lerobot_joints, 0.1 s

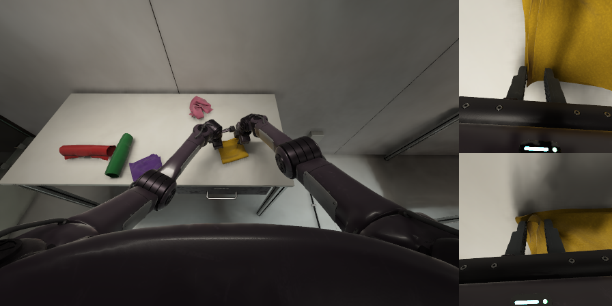R joints 55 -9 -17 7 -20 -43 -69, 672 -53 902, 24 18 -95, -94 -20 -28, 26. L joints 37 -2 -27 41 -19 -57 -35, 644 60 904, 29 -6 -95, -94 -21 -27, 25. Torso joints 945. Base. Head 0 58. Camera 127 0 1641, 52 0 -85, 0 -100 0
{"right_j1.pos": 55.1, "right_j2.pos": -8.7, "right_j3.pos": -17.0, "right_j4.pos": 6.8, "right_j5.pos": -19.7, "right_j6.pos": -42.7, "right_j7.pos": -69.3, "right_grip.pos": 23, "left_j1.pos": 37.0, "left_j2.pos": -2.2, "left_j3.pos": -27.1, "left_j4.pos": 41.1, "left_j5.pos": -18.7, "left_j6.pos": -56.5, "left_j7.pos": -35.4, "left_grip.pos": 23, "t1.pos": 944.5, "forward.pos": 0.0, "left.pos": 0.0, "turn_left.pos": 0.0, "pan.pos": 0.0, "tilt.pos": 58.1}

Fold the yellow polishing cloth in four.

{"right_j1.pos": 54.9, "right_j2.pos": -8.6, "right_j3.pos": -17.1, "right_j4.pos": 7.0, "right_j5.pos": -19.7, "right_j6.pos": -42.7, "right_j7.pos": -69.2, "right_grip.pos": 23, "left_j1.pos": 37.0, "left_j2.pos": -2.1, "left_j3.pos": -27.1, "left_j4.pos": 41.1, "left_j5.pos": -18.7, "left_j6.pos": -56.6, "left_j7.pos": -35.4, "left_grip.pos": 23, "t1.pos": 944.4, "forward.pos": 0.2, "left.pos": -0.2, "turn_left.pos": 0.0, "pan.pos": 0.0, "tilt.pos": 58.0}
